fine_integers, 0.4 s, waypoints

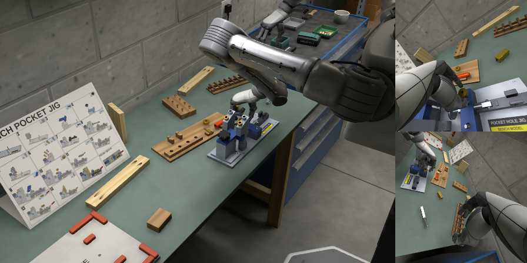R 610 -457 1058, 0 0 -100, 57 82 0, 51, tips 13 17 134, 25 85 136, 7 85 135, -11 44 71. L 529 -68 921, -1 -2 -100, -98 -21 1, 17, tips 15 -27 134, 16 -75 135, 7 -47 80, -11 -43 71. Base. Camera -51 1103 1806, 45 -67 -59, -83 -55 0
60959,-45659,105770,9373,29958,-40,5148,1308,1703,13394,2512,8487,13584,668,8456,13522,-1089,4358,7123,52871,-6778,92064,24300,-19589,118,1740,1471,-2719,13425,1636,-7463,13513,690,-4696,8001,-1067,-4332,7136,0,0,0

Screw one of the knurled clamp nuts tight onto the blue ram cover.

60890,-45698,105673,9376,29969,-26,5129,1295,1631,13388,2513,8479,13585,678,8492,13519,-1087,4358,7132,52543,-6854,91955,27277,-15625,-10,1721,1456,-2731,13424,1622,-7476,13468,683,-4711,8028,-1065,-4332,7146,-23,2,0
